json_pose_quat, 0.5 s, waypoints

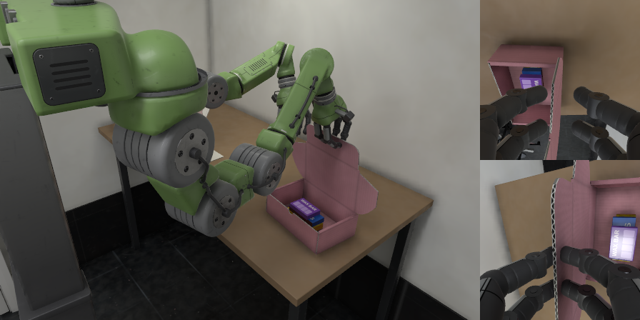R 660 -24 1070, 42 0 -91, -91 1 -42, 0, tips 18 -7 146, 18 7 146, -18 7 146, -18 -7 146. L 686 168 1015, -2 -41 -91, 100 -1 -2, 24, tips 18 20 147, 18 -20 146, -18 -20 146, -18 20 146. Base. Camera -99 -679 1541, 48 73 -49, 83 -55 0
{"right": {"position": [0.660, -0.024, 1.070], "rotation": [0.151, -0.688, 0.694, -0.152], "gripper": 0.000, "thumb": [0.018, -0.007, 0.146], "index": [0.018, 0.007, 0.146], "middle": [-0.018, 0.007, 0.146], "ring": [-0.018, -0.007, 0.146]}, "left": {"position": [0.686, 0.168, 1.015], "rotation": [0.139, 0.694, 0.690, -0.154], "gripper": 0.024, "thumb": [0.018, 0.020, 0.147], "index": [0.018, -0.020, 0.146], "middle": [-0.018, -0.020, 0.146], "ring": [-0.018, 0.020, 0.146]}, "base": [0.000, 0.000, 0.000]}

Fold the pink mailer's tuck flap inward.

{"right": {"position": [0.615, -0.024, 1.042], "rotation": [0.294, -0.640, 0.644, -0.299], "thumb": [0.018, 0.015, 0.134], "index": [0.018, -0.021, 0.128], "middle": [-0.018, -0.024, 0.127], "ring": [-0.018, 0.024, 0.127]}, "left": {"position": [0.685, 0.169, 1.015], "thumb": [0.018, 0.019, 0.147], "index": [0.018, -0.020, 0.147], "middle": [-0.018, -0.020, 0.147]}}
